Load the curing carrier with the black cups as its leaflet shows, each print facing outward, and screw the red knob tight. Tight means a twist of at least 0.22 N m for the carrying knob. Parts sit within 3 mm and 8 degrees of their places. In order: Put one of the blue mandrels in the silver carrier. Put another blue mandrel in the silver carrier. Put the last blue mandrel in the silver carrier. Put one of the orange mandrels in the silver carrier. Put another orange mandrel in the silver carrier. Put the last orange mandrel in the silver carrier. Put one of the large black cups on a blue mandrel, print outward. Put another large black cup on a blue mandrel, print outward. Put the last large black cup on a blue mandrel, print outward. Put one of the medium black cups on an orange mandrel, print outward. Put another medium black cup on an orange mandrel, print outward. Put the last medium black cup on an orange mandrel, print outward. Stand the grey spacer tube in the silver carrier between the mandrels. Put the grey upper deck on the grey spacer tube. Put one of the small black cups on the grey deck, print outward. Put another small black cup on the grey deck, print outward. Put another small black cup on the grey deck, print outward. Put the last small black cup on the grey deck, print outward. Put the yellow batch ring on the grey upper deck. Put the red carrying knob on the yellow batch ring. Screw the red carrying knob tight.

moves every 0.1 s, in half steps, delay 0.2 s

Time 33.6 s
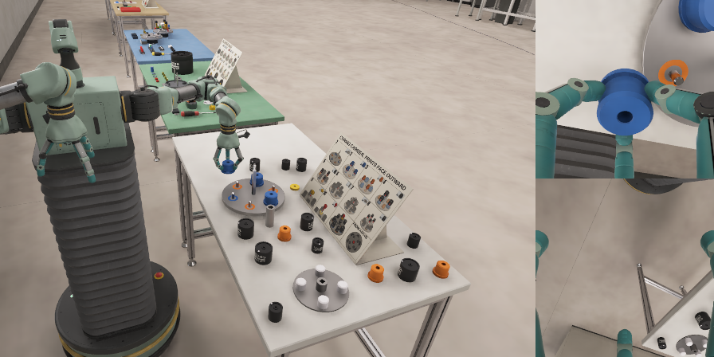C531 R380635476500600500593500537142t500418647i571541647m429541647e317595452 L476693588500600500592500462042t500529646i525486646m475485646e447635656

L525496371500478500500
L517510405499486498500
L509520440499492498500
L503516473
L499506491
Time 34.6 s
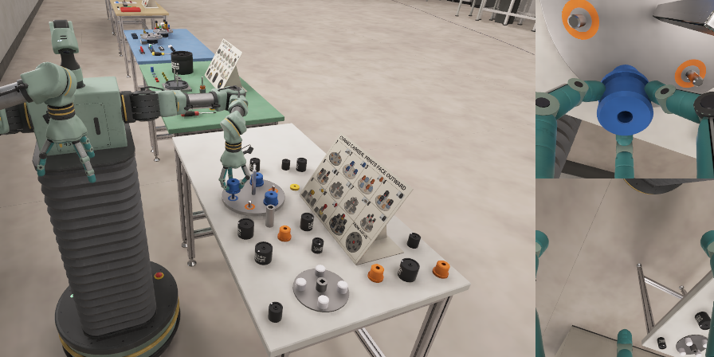C531 R380635476500600500593500537142t500418647i571541647m429541647e317595453 L482695558500600500598500478042t500529646i525486646m475485646e477635628

L497516499499500498500
L496516501
L497512502
L498514501
L498522501
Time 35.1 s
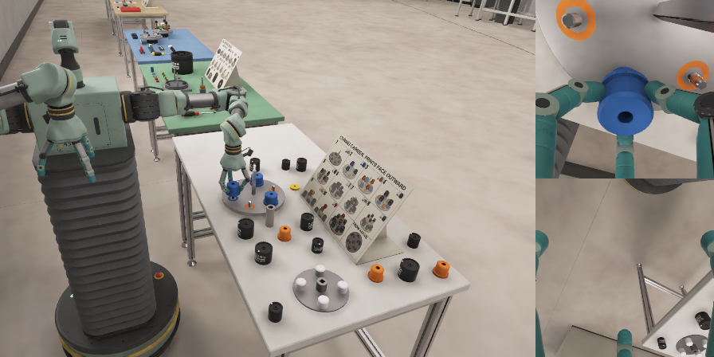C531 R380635476500600500593500537142t500418647i571541647m429541647e317595453 L482698558500600500598500478042t500529646i524485646m474486646e477636628

L498530501
L498530501t500487496i486509495m516510494e502506496
L497520502t500496499i495503499m506503499e501508497
Lt500501500i501500500m499500500
Lt500502500i501499500m498499500
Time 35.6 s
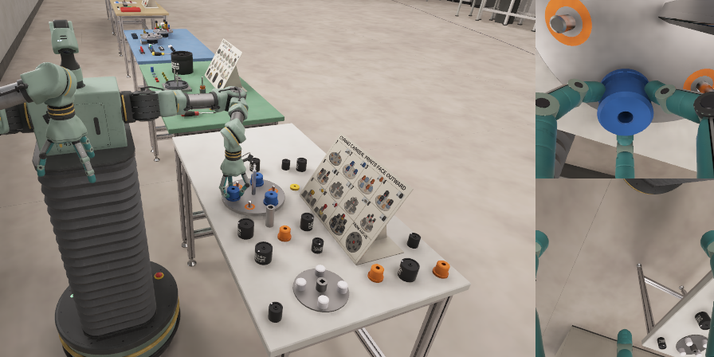C531 R380635476500600500593500537142t500418647i571541647m429541647e317595453 L482704558500600500598500478043t500530646i525485646m474485646e477636628

Lt500503500i502498500m497499500
Lt500504500i503498500m497498500
L497498499t500505500i504497500m496498500
Lt500503500i504498500
hold
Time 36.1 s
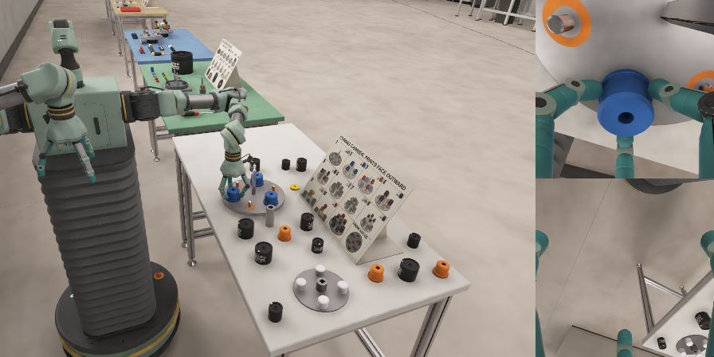C531 R380635476500600500593500537142t500418647i571541647m429541647e317595452 L482704558500600500598500478051t500534647i528483646m471483647e477637628

hold
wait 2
L498480501
L498464501m501500500
L498446501t500495499i494504499m507503498
L501440497t500497500i498501500m502501500
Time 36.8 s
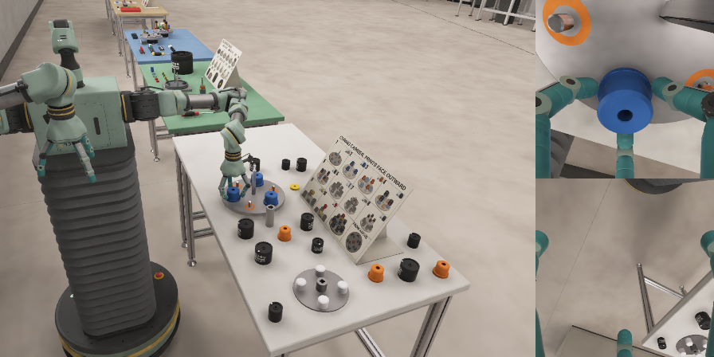C531 R380635476500600500593500537142t500418647i571541647m429541647e317595452 L482703558501600500598499478057t500537647i531482646m468482647e477637628

L516436481t500494499i493504498m508504498
L534438462t500500501i501499501m498499501
L560450436501502502500
L579466414501504502500
L595480398500506500500t500501500
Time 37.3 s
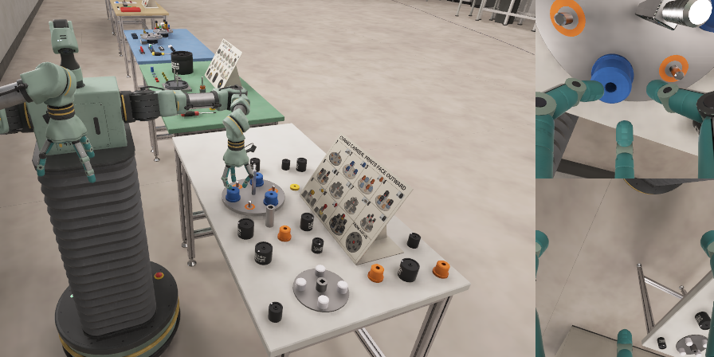C531 R380635476500600500593500537142t500418647i571541647m429541647e317595452 L486690553500600499598499478047t500532646i527484646m473484646e479634625

L602488390500506500500i501500500
L605492388501506497500
L604494386501506497500e532466361
L604498386499506498500e522466356
L600504392499506498500
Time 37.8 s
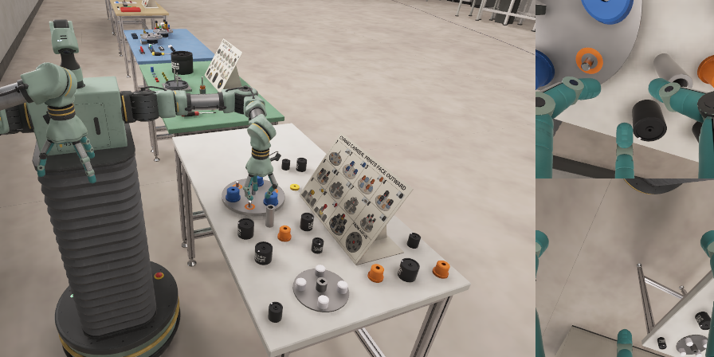C531 R381635476500600500593500537142t500418647i571541647m429541647e317595452 L508687530499600501596501474052t500534647i529483647m470483647e490626601

L589522407498506497500
L572540425
L546552454
L523548477
L507530495
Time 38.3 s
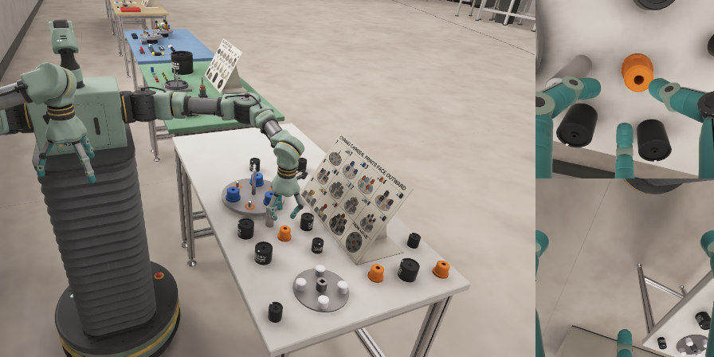C531 R380635476500600500593500537142t500418647i571541647m429541647e317595453 L528692509499600500595501470052t500534647i529483647m470483647e493622571

L501512502
hold
hold
hold
L496510501
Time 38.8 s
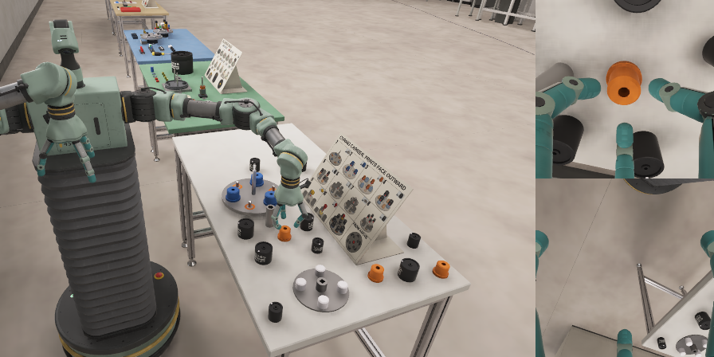C531 R380635476500600500593500537142t500418647i571541647m429541647e317594453 L531698507500600500595500470052t500534647i529483647m470483647e492626566

L494524502
L494538502
L495544503t500499500i499500500m501501500
L497538502t500495498i494504498m506504498
L496528501t500496500i497502500m503502500
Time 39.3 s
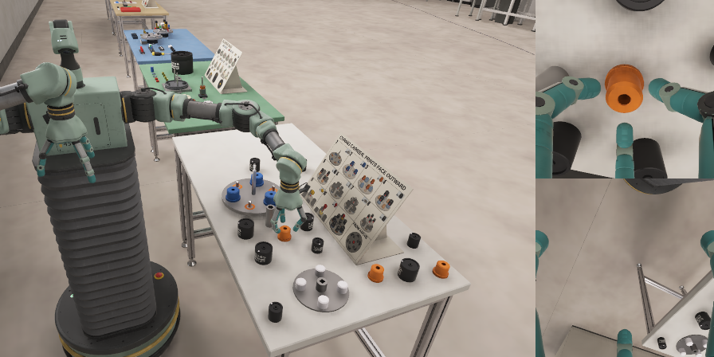C531 R380635476500600500593500537142t500418647i571541647m429541647e317595453 L530703507500600500595500470052t500534647i529483647m470483647e492627565

L496514501t500495500i496502500m504502500
Li497502501m503501501
Lt500496500i496502500m504502500
Lt500495500i496502500m504502500
Li495503500m504503500
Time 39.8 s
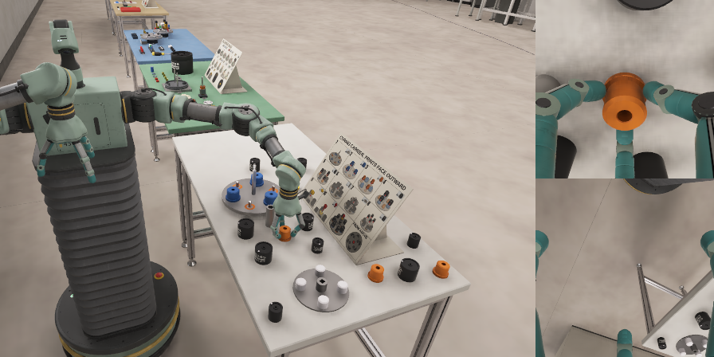C531 R380635476500600500593500537142t500418647i571541647m429541647e317595452 L530708507500600500595500470040t500528646i524486647m476486647e492630564

L497494502t500501500i500501500m501501500
L497482502t500495498i492505497m508505497
L498464501t500488495i485509492m515509492
L498446501t500482493i479512489m520511489
L496436501t500483493
L493430505m518510491
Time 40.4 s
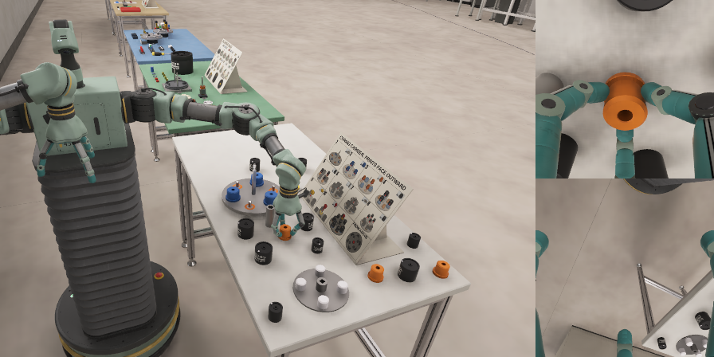C531 R381635476500600500593500537142t500418647i571541647m429541647e317595452 L530706507500600500595500470034t500525646i522488646m479488646e492629565

L490426507
L480420516
L465418530
L440426554502498499500
L418438574502496499500
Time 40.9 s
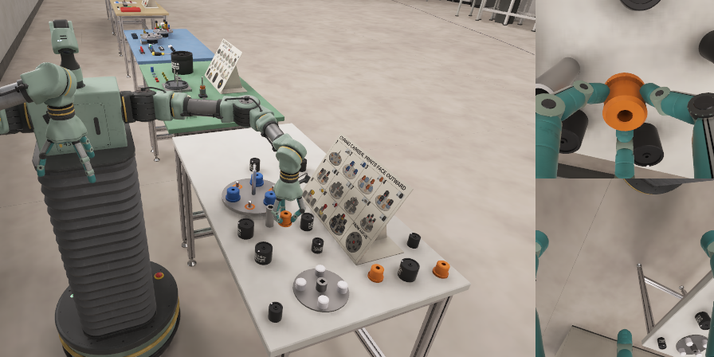C531 R380635476500600500593500537142t500418647i571541647m429541647e317595453 L529692508500600500595500470033t500525646i521488646m479488646e492623569

L399452592501494502500
L389464604501492502500
L391470617501492502500
L397474625501492502500
L410472633501492502500
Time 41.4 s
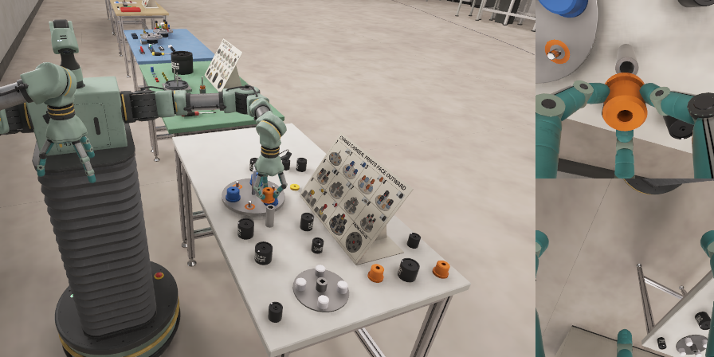C531 R380635476500600500593500537142t500418647i571541647m429541647e317595452 L512679524501600500596499473033t500524646i521488646m479488646e492622592

L421474642501492502500e450560620
L435476648501492502500e440556620
L446484650501492502500e426534625
L454512641e416518621
L463546626503494501500
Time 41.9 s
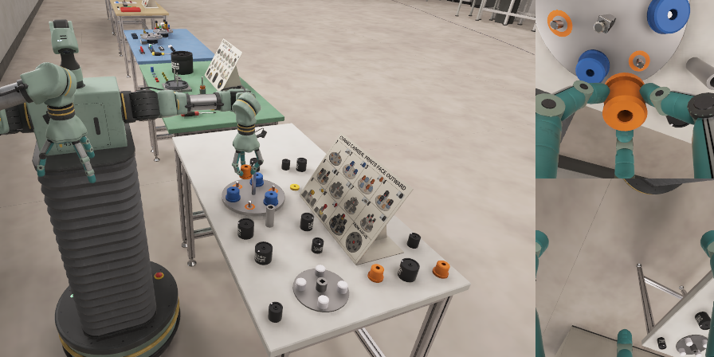C531 R380635476500600500593500537142t500418647i571541647m429541647e317595452 L493674553501600499598499479033t500524646i521488646m479488646e482634621

L472582590
L483598556501496502500
L489590527e466540524
L495568511e481532511
L496538505e491522501
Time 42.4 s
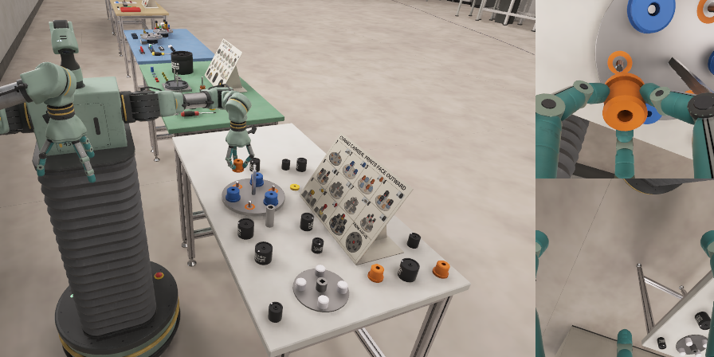C531 R380635476500600500593500537142t500418647i571541647m429541647e317595453 L485685577501600500599500483033t500524646i521488646m479488646e464641643

hold
L497500502
hold
hold
L497506499501500497500
